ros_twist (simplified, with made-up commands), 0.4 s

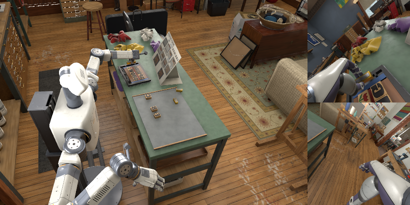R 402 -381 270, 0 0 -100, 100 0 0, 96, tips 15 -12 123, 21 106 124, 4 106 125, -13 107 122, -28 104 102. L 326 860 75, -9 25 -96, 31 -91 -27, 15, tips 15 -31 124, 23 -60 126, 7 -61 126, -10 -42 56, -22 -42 51. Base. Camera 363 -861 1249, 7 71 -70, 100 -7 3

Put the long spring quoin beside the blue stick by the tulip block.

right_twist: {linear: {x: 0.000, y: 0.000, z: 0.000}, angular: {x: 0.00, y: 0.00, z: 0.00}}
right_gripper: {position: 0.096}
right_thumb: {thumb_x: 0.000, thumb_y: 0.000, thumb_z: 0.000}
right_index: {index_x: 0.000, index_y: 0.000, index_z: 0.000}
right_middle: {middle_x: 0.000, middle_y: 0.000, middle_z: 0.000}
right_ring: {ring_x: 0.000, ring_y: 0.000, ring_z: 0.000}
right_little: {little_x: 0.000, little_y: 0.000, little_z: 0.000}
left_twist: {linear: {x: -0.009, y: 0.021, z: -0.052}, angular: {x: 0.00, y: 0.00, z: 0.00}}
left_gripper: {position: 0.000}
left_thumb: {thumb_x: 0.000, thumb_y: 0.000, thumb_z: 0.000}
left_index: {index_x: 0.000, index_y: 0.000, index_z: 0.000}
left_middle: {middle_x: 0.000, middle_y: 0.000, middle_z: 0.000}
left_ring: {ring_x: 0.000, ring_y: 0.000, ring_z: 0.000}
left_little: {little_x: 0.000, little_y: 0.000, little_z: 0.000}
cmd_vel: {linear: {x: 0.000, y: 0.000}, angular: {z: 0.000}}
